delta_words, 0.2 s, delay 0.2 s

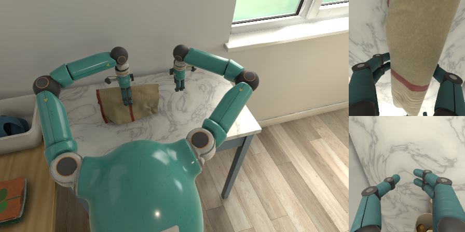R 13 795 929, -7 97 25, 25 26 -93, 28, tips 0 -23 146, 12 22 147, -12 22 147. L -225 782 820, 0 100 0, -18 1 98, 65, tips 0 44 146, 12 -38 146, -12 -39 146. Base. Camera 1748, 0 75 67, 100 0 0

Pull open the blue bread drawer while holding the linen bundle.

R right 0t500499500i500501500m500500500 L left 48 up 24 near 23 cw 28 close 15t500488499i500509499m500509499
